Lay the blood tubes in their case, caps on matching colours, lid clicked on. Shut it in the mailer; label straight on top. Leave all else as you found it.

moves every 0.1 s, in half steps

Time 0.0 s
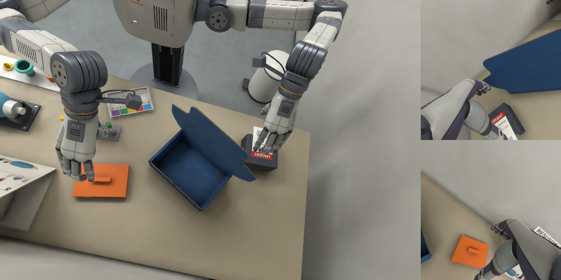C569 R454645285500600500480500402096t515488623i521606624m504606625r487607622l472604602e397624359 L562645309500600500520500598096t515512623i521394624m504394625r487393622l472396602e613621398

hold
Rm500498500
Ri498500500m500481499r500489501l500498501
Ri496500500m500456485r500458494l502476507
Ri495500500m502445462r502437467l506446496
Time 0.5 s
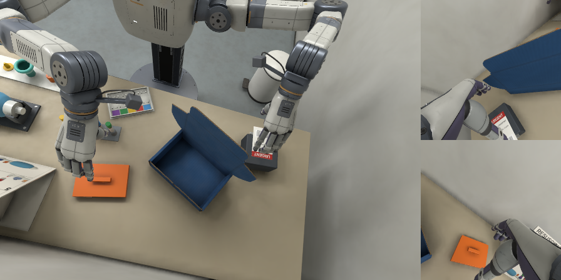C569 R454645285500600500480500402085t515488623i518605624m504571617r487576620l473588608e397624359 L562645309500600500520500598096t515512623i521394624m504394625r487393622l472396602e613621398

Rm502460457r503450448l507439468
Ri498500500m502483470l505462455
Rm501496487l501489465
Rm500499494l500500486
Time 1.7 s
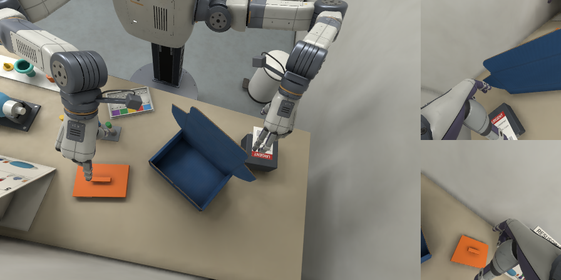C569 R454645285500600500480500402072t515488623i515605624m506544574r490540566l479539560e397624359 L562645309500600500520500598096t515512623i523394624m506394625r490460572l479463570e613621398

Ll500500486
Lr500499495l501500495
R500496500 L500496500l501499497
R500488500e500488500 L500488500r500500498l501500499e500488500
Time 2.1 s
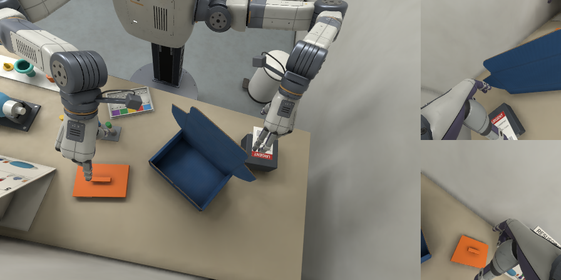C569 R454645285500600500480500402072t515488623i515605624m506544574r490540566l479539560e397623359 L562645309500600500520500598096t515512623i523394624m506394625r490460567l479462561e613621398

R500476500e500476500 L500476500r500500499l500499499e500476500
R500464500e500462500 L500464500e500464500
R500454500e502456501 L500454500e500454500
R500442500e502448501 L500444500e498446501
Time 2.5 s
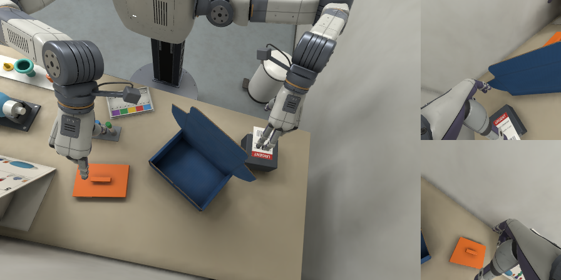C569 R454637285500600500480500402072t515488623i515605624m506544574r490540566l479539560e398617359 L562637309500600500520500598096t515512623i523394624m506394625r490460566l479461560e613615398

R500444500e502448501 L500444500e498446501
R500452500e500452500 L500452500e500452500
R500456500e500454500 L500454500e500454500
R500456500e500456500 L500456500e500456500
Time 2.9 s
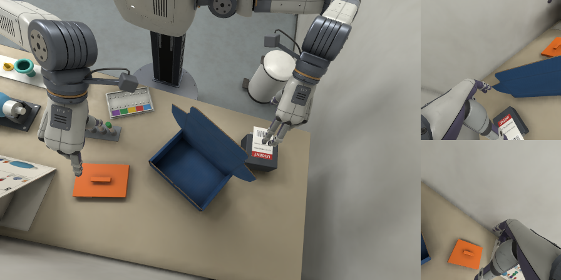C569 R454627285500600500480500402072t515488623i515606624m506544574r490540566l479539560e398607359 L562627309500600500520500598096t515512623i523394624m506394625r490460566l479461560e613604398

R500458500e500458500 L500458500e500458500
R500456500e500458500 L500458500e500458500
R500456500e500456500 L500458500e500458500
R500460500e500458500 L500460500e500460500
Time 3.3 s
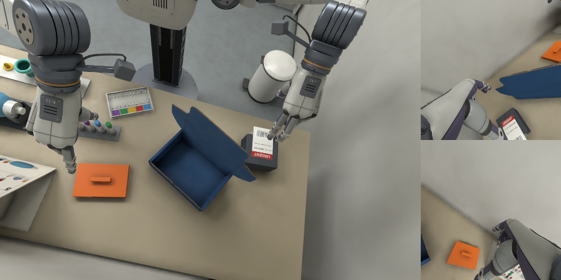C569 R454619285500600500480500402072t515488623i515606624m506544574r490540566l479539560e398599359 L562619309500600500520500598096t515512623i523394624m506394625r490460566l479461560e612596398

R500462500e498462499 L500462500e500462500
R500458500e500458500 L500458500e500458500
R500458500e500458500 L500458500e500458500
R500458500e500458500 L500458500e500458500
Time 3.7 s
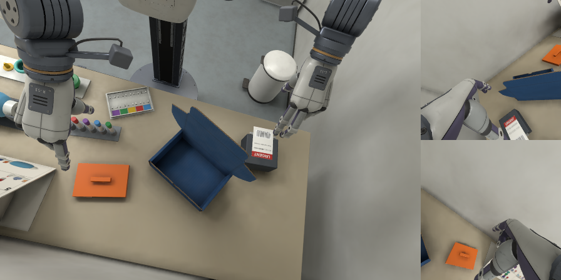C569 R454611285500600500480500402072t515488623i515606624m506544574r490540566l479539560e398591359 L562611309500600500520500598096t515512623i523394624m506394625r490460566l479461560e613588398

R500460500e500458500 L500458500e500458500
R500460500e500460500 L500460500e500460500
R500460500e500460500 L500460500e500460500
R500460500e500460500 L500460500e500460500
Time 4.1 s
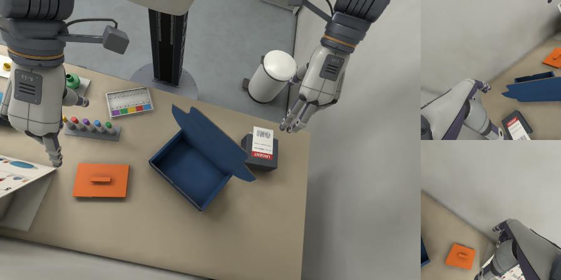C569 R454603285500600500480500402072t515488623i515606624m506544574r490540566l479539560e398583359 L562603309500600500520500598096t515512623i523394624m506394625r490460566l479461560e613580398

R502466501e498462499 L500466500e502464499
R500476500e496470499 L500476500e504472499
R500488500 L500488500e502486499
hold
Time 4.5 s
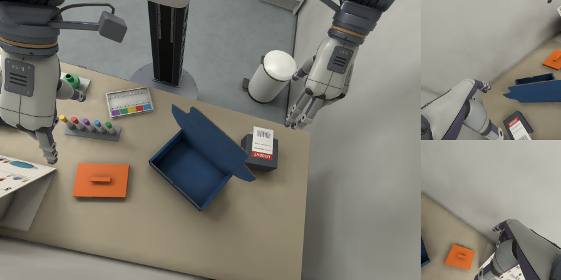C569 R454599285500600500480500402072t515488623i515606624m506544574r490540566l479539560e397577359 L562599309500600500520500598096t515512623i523394624m506394625r490460566l479461560e613574398

hold
hold
hold
E499500
E484502
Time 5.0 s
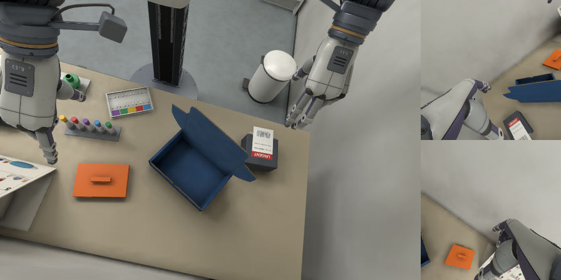C569 R454598285500600500480500402072t515488623i515606624m506544574r490540566l479539560e397577359 L562598309500600500520500598096t515512623i523394624m506394625r490460566l479461560e613574398

E457506
E429509
E417511
E429509
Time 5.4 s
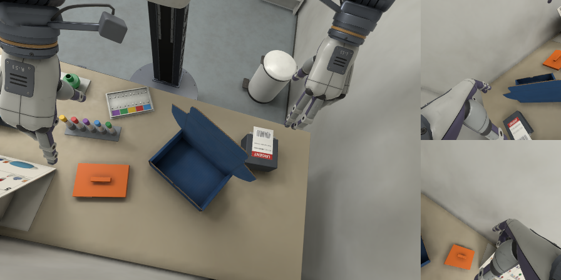C569 R454599285500600500480500402072t515488623i515606624m506544574r490540566l479539560e397577359 L562598309500600500520500598096t515512623i523394624m506394625r490460566l479461560e613574398

hold
hold
hold
hold
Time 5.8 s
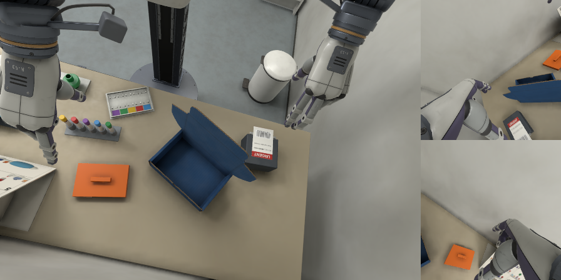C569 R454598285500600500480500402072t515488623i515606624m506544574r490540566l479539560e397577359 L562598309500600500520500598096t515512623i523394624m506394625r490460566l479461560e613574398

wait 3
R500498500t500510502i500490502 L500498500t500490501i500514501m500511500
R500496500t500512501i500489501 L500496500t500488501i500515501m500512500
Rt500513501i500486501 Lt500486501i501513500m500512500
Rt500511500i500489500 Lt500488500i501511500m500512500
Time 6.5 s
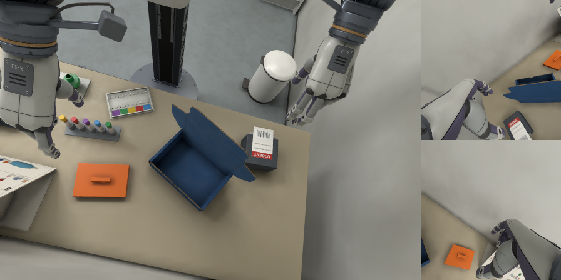C569 R454598285500600500480500402054t515500625i515593625m506544574r490540566l479539560e398577359 L562598309500600500520500598077t515500624i523410625m506406625r490460566l479461560e613574398

Rt500511500i500488500 Lt500488500i500512500m500512500
Rt500511500i500489500 Lt500488500i500512500m500512500
Rt500510500i500488500 Lt500489500i500512500m500512500
Rt500510500i500488500 Lt500490500i500507500m500512500
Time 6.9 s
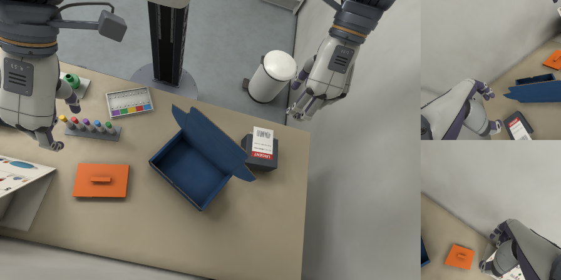C569 R454598285500600500480500402033t515513625i515578626m506544574r490540566l479539560e398577359 L562598309500600500520500598048t515486624i524424625m506421625r490460566l479461560e613574398

Rt500509500i500488500 Lt500491500i500505500m500505500
Rt500509500i500495500 Lt500498500i500503500m500505500
Rt500510500i500494500 Lt500497500
R506508501501500494500t500503499i500495499l500500499 Li500502500m500502500
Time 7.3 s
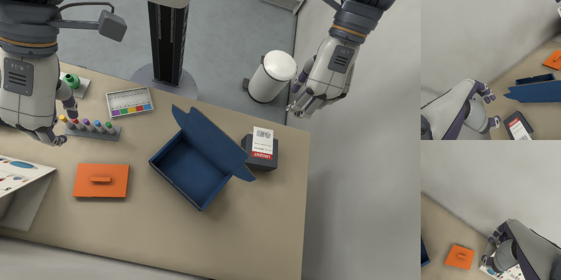C569 R454598285500600500480500402017t515524625i516568626m506544574r490540566l479539560e398577359 L562598309500600500520500598034t515479625i524430626m506429625r490460566l479461560e613574398

R514518502502498486500t501512497i502483496m500500498r500500498l500500498e492508499 Lt501490498i499505499m500504499r500500498l500499498
R527534507505498475500t500504499i500496499m501500500r500500499l500500499e484520500 Lt500497499i500502499m500502499r500500499l500500499
R536544512508498465500t501512497i501491497m500500498r500500498l500501499e474528503 Lt499500500i500499500m501500500r500500501
R548554519513498452500t500498501i499504501m500500501r500500501l500500501e468540504 Lt499503501r500500501l500500501
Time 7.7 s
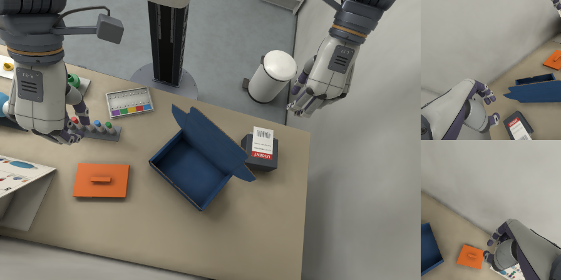C569 R460604287514599503481506402003t516533623i516557623m507544573r490540565l479539558e395580359 L562598309500600500520500598027t515474624i524433625m506432625r490460565l479461559e613574398

R557558528518500442500t500504499i500497499m500500499r500500499l500500499e462546506
R567558539524504431500t499494502i498508502m500500502r500500501l500500501e455556511
R572554552531508420500i499507502e451564514
R571542562540514411500e446570520
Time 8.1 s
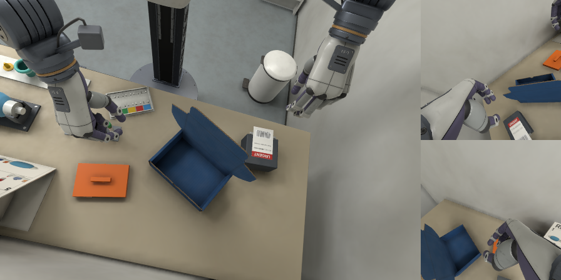C569 R474614294555582517487528405007t515531624i515562625m507544574r490540565l478539559e387590361 L562598309500600500520500598030t515476624i524431625m507430625r490460566l479461560e613574398

R566528569552520406500e443572527
R555514572563526400500e443576533
R540500570575532397500e442582541
R519490560585536396500e443586549
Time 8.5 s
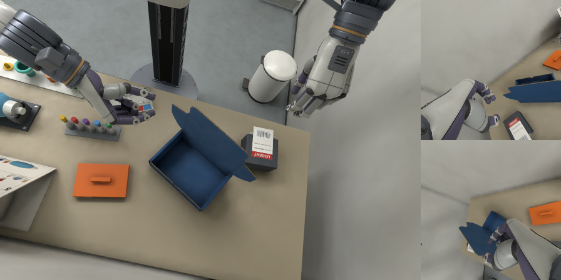C569 R487615309594522525504567426010t515529624i515564625m506544575r490540566l478539559e376605367 L562598309500600500520500598030t515476624i524431625m507430625r490460566l479461560e613574398

R495484547595540397500e444580557
R473488531604544402500e447574562
R452500518612546403500e448574570
R434520505614546409500e452570574
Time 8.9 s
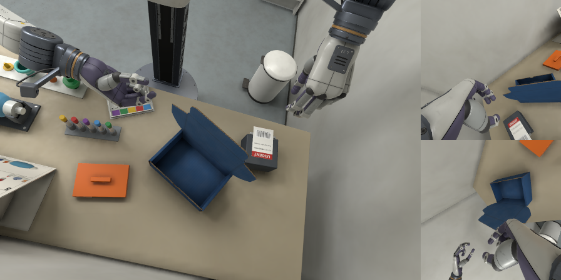C569 R483610314587452485543587475010t515529624i515564625m506544575r490540566l478539559e365619378 L562598309500600500520500598030t515476624i524431625m507430625r490460566l479461560e613574398

R419544499617548412500e454560578
R414568502616548420500
R414590508610548427500
R416606520607548433500
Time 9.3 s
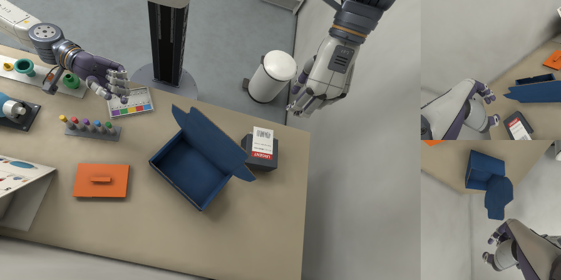C569 R464622312542454421583554513010t515529624i515564625m506544575r490540566l478539559e357629393 L562598309500600500520500598030t515476624i524431625m507430625r490460566l479461560e613574398

R421614531600546442500
R429616544595544449500
R440610553584542458500
R450600558573538466500e483506548
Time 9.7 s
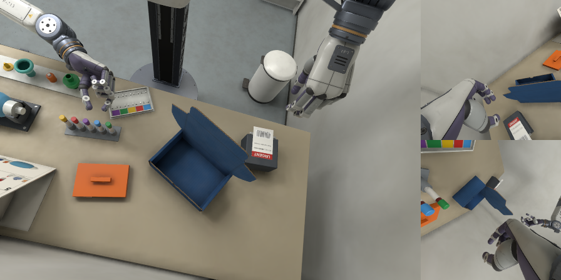C569 R449646318506507400599513507010t515529624i515564625m506544575r490540566l478539559e352634406 L562598309500600500520500598030t515476624i524431625m507430625r490460566l479461560e613574398

R458586559561532473500
R468568554550526480500
R477552545539520486500
R485532530525514491500
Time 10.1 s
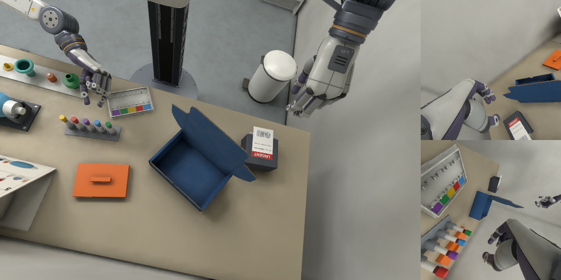C569 R441662329491542409600499490010t515529624i515564625m506544575r490540566l478539559e349634413 L562598309500600500520500598030t515476624i524431625m507430625r490460566l479461560e613574398

R494518515
R498504504504502500500
hold
hold
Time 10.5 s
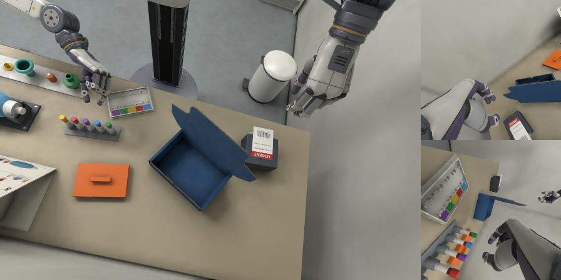C569 R440665331489547412599498487010t515529624i515564625m506544575r490540566l478539559e349634414 L562598309500600500520500598030t515476624i524431625m507430625r490460566l479461560e613574398

hold
R517528494504508500500
R537558490510518499500
R555584488514524498500
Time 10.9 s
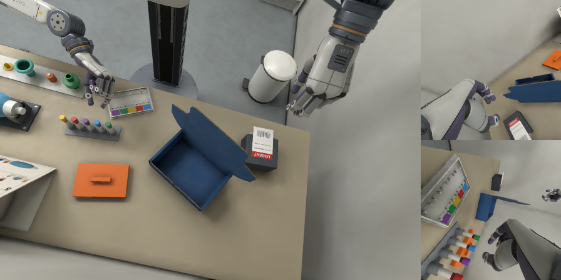C569 R443670331485550414598498482010t515529624i515564625m506544575r490540566l478539559e353640411 L562598309500600500520500598030t515476624i524431625m507430625r490460566l479461560e613574398

R555586486514526500500
R547574489512522501500
R533552492510516499500
R516526498
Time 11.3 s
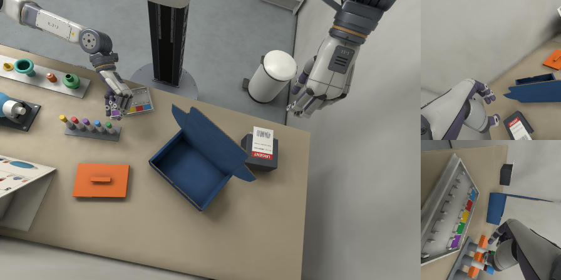C569 R452684329473556422594500467010t515529624i515564625m506544575r490540566l478539559e366654406 L562598309500600500520500598030t515476624i524431625m507430625r490460566l479461560e613574398

R506510499
R500502500
R500500500500500500500
hold
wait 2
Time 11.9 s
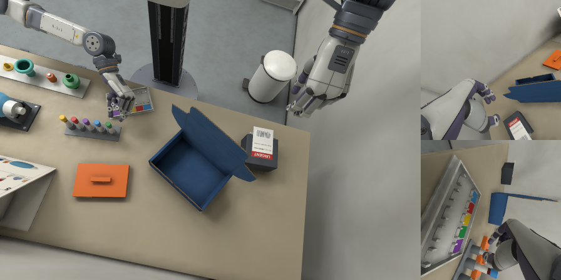C569 R453686329472557423594500466010t515529624i515564625m506544575r490540566l478539559e368655406 L562598309500600500520500598030t515476624i524431625m507430625r490460566l479461560e613574398

R494504485
R491510471e498492486
R488512463500502500500e500490482
R488512465
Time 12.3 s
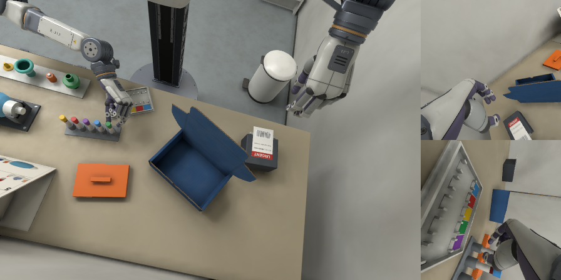C569 R451687323472557423594500465010t515529624i515564625m506544575r490540566l478539559e367654404 L562598309500600500520500598030t515476624i524431625m507430625r490460566l479461560e613574398

R490508469
R491508473
hold
R497502494
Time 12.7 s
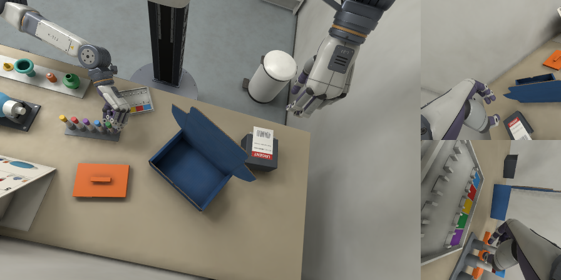C569 R449689319472557423594500465010t515529624i515564625m506544575r490540566l478539559e368653402 L562598309500600500520500598030t515476624i524431625m507430625r490460566l479461560e613574398

hold
Rt500505500i500495500
hold
Rt500505500i500495500
Rt500504500i501495500
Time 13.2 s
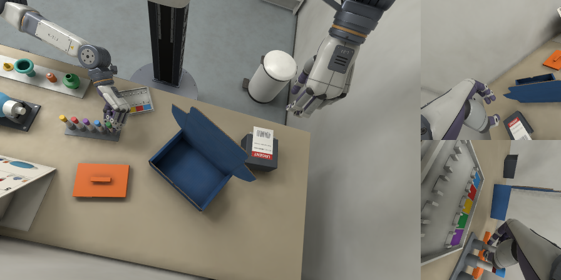C569 R449689319472557423594500465003t515533624i516560626m506544575r490540566l478539559e368653402 L562598309500600500520500598030t515476624i524431625m507430625r490460566l479461560e613574398

Rt500501500i500498500
Rt501504498i501495498m500500499
Rt501509497i501491497m500500497r500500497l501500497
hold
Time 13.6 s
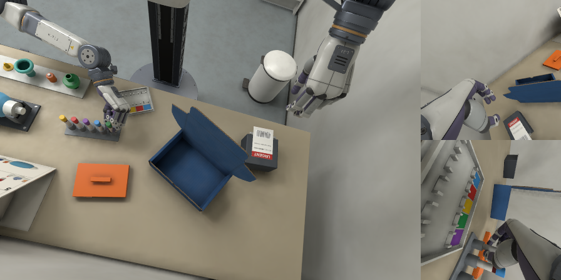C569 R449689319472557423594500465002t515534624i516558625m506544573r490540565l479539559e368653402 L562598309500600500520500598030t515476624i524431625m507430625r490460566l479461560e613574398

Rm500500497r500500497
Rm500500497r500500497l501500498
Rm500500497l500500498
Rm500500497r500500497l500500498
Rm500500497r500500497l500500498
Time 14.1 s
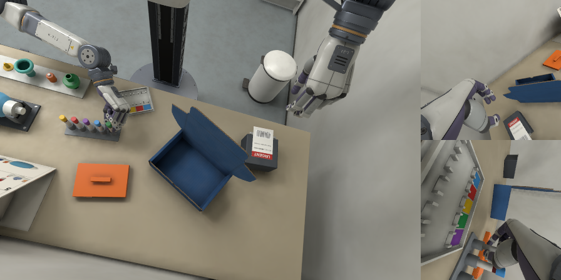C569 R449689319472557423594500465001t515534624i516558626m507544569r490540560l479539555e368653402 L562598309500600500520500598030t515476624i524431625m507430625r490460566l479461560e613574398

R500496500
R500478500m500500497r500501498l500501498
R500456500
R500446500m500500497r499501498
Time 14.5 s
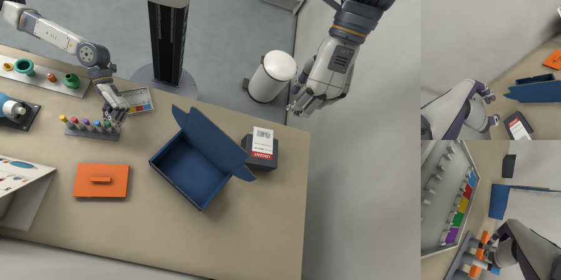C569 R449685319472557423594500465001t515535624i516558626m507544565r491541558l479540552e367652401 L562598309500600500520500598030t515476624i524431625m507430625r490460566l479461560e613574398

R502452502
R508462517506498501500m500501498r499501499l500501499
R512472533512498503500
R510484533525498505500
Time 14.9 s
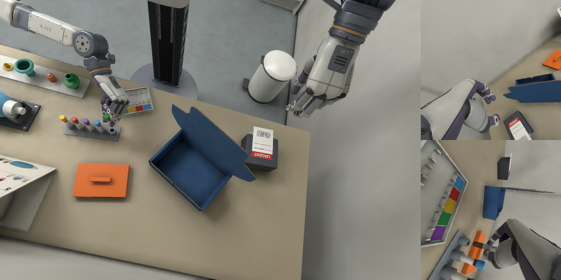C569 R450677322472560425594502466002t515535624i516558626m507545563r490541556l478541551e366648398 L562598309500600500520500598030t515476624i524431625m507430625r490460566l479461560e613574398

R504496522535496508500r500502499
R501502510541494509500
R501506506542494511500
R501506508542496511500
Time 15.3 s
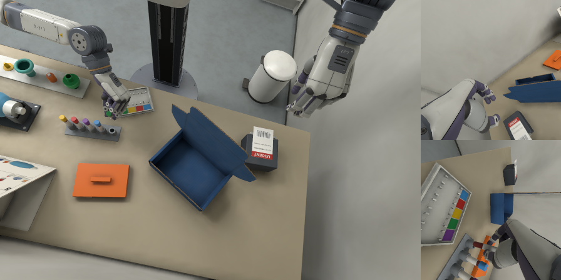C569 R451677326469574441594516471002t515535624i516558626m507545563r490543556l478541551e367642390 L562598309500600500520500598030t515476624i524431625m507430625r490460566l479461560e613574398

R501506508543496509500
R499506508543496509500
R501506506541494509500
R501506506541494509500
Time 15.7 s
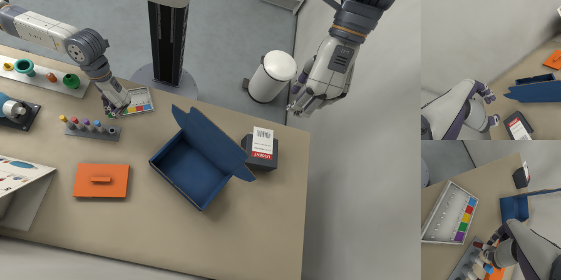C569 R451679328465586462594530481002t515535624i516558626m507545563r490543556l478541551e370636381 L562598309500600500520500598030t515476624i524431625m507430625r490460566l479461560e613574398

R501508508541494509500
R501508508541496507500
R501510510543494505500
R501510510543494503500
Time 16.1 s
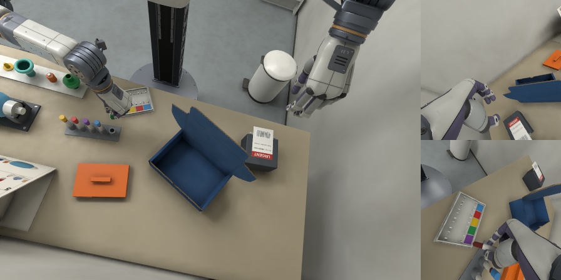C569 R451681331461591486592539494002t515535624i516558626m507545563r490543556l478541551e376633375 L562598309500600500520500598030t515476624i524431625m507430625r490460566l479461560e613574398

R502512514542494501500
R502512516540494497500
R502514520539494492500
R502516522541492487500
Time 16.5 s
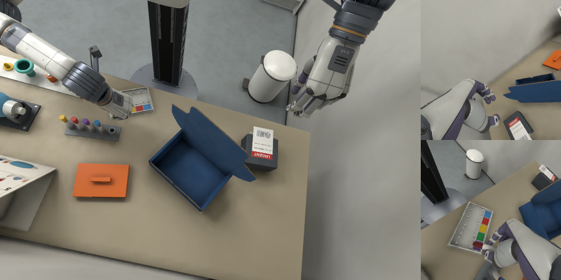C569 R451683335462592510592537510002t515535624i516558626m507545563r490543556l478541551e381634372 L562598309500600500520500598030t515476624i524431625m507430625r490460566l479461560e613574398

R503518524541492485500
R503518524538494482500e514516500
R503518526536496480500
R501520526536496480500
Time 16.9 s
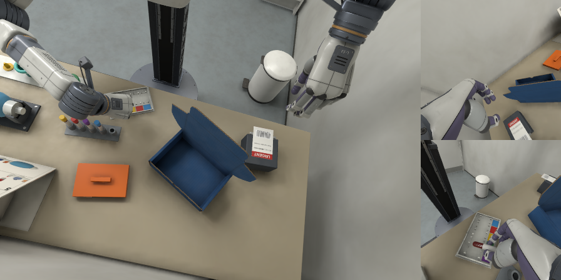C569 R452687341472590533595522522002t515535624i516558626m507545563r490543556l478541551e384638372 L562598309500600500520500598030t515476624i524431625m507430625r490460566l479461560e613574398

R503520526536494478500
R503520526534494480500
R505516524530496480500
R502510516519498488500
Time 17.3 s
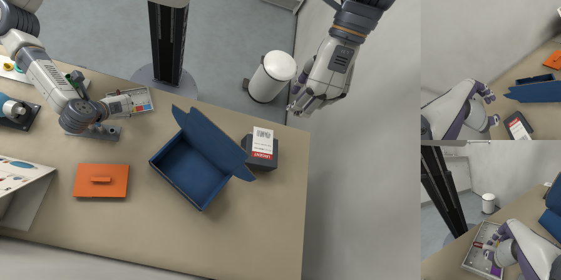C569 R453690346482583552596503528002t515535624i516558626m507545563r490543556l478541551e388643374 L562598309500600500520500598030t515476624i524431625m507430625r490460566l479461560e613574398

R501504506507498495500
hold
hold
hold
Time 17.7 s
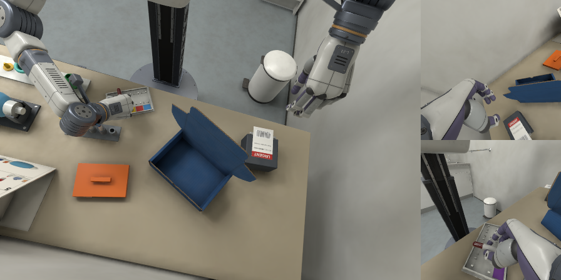C569 R453691347483582555596500529002t515535624i516558626m507545563r490543556l478541551e389644374 L562598309500600500520500598030t515476624i524431625m507430625r490460566l479461560e613574398

R500512500
R498524500
R498532502
R498528500
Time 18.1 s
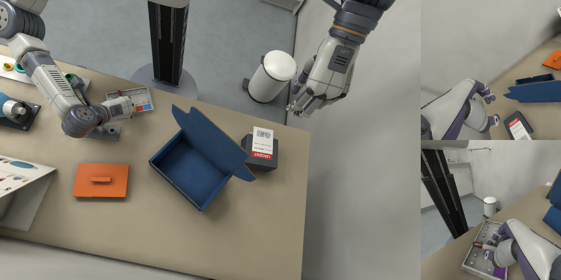C569 R453695347483582555596500529002t515535624i516558626m507545563r490543556l478541551e390645374 L562598309500600500520500598030t515476624i524431625m507430625r490460566l479461560e613574398

R500518500500498500500
Rt501506499i501494498
Rt500502499i500498499
Rt500499500i500501500
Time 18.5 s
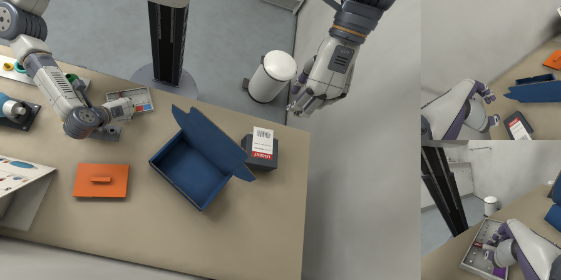C569 R453697347483582555595500530003t515534624i516558625m507545563r490543556l478541551e391646374 L562598309500600500520500598030t515476624i524431625m507430625r490460566l479461560e613574398

Rt500497500i500503500
Rt500498500
hold
Rt500501500i499502500m500499503r500498502l500499502
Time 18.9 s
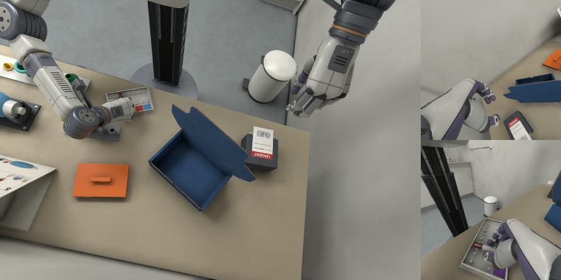C569 R453697347483582555595500530006t515532624i516561625m507545563r490543556l478541551e391646374 L562598309500600500520500598030t515476624i524431625m507430625r490460566l479461560e613574398

Rt500501500m500498504r500499504l501497503
Rm500499508r500497504l501498505
Rr500499506
Rt500499500i500499500r500500504
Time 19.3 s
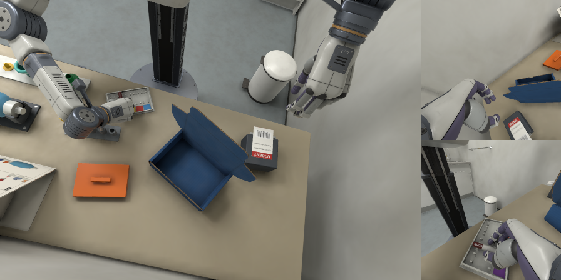C569 R453697347483582555595500530006t515532624i515563626m507544571r490540562l479539556e391646374 L562598309500600500520500598030t515476624i524431625m507430625r490460566l479461560e613574398

Rm499500502r500500504l500500502
R500496500m499500502
R500486500m500500502r500500502l500500502
R500480500m500500502r500500502
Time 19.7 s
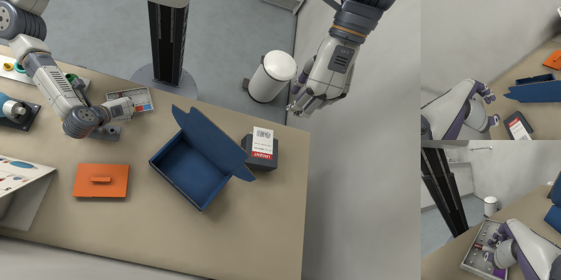C569 R453695347483582555595500530006t515531624i515562626m506544573r490540565l478539558e390646374 L562598309500600500520500598030t515476624i524431625m507430625r490460566l479461560e613574398

R500480500r500500501l501500502
R500476500496502500500t500498500i500503500
R498462498488504501500
R495458494478508500500
